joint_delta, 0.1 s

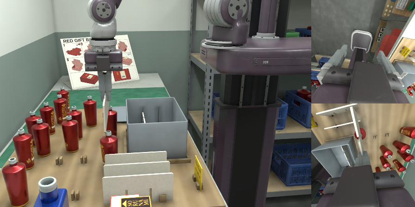R joints 77 13 44 91 1 31 -77, 145 -542 1038, 1 -1 -100, 0 -100 1, 3. L joints -31 27 5 121 0 27 31, 351 13 1072, 0 0 -100, 0 -100 0, 94. Torso joints 841. Base. Camera 912 -492 1277, -94 11 -33, 11 99 0

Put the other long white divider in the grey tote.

R524417537600497453478497 L500500500500501499499500 B500500500
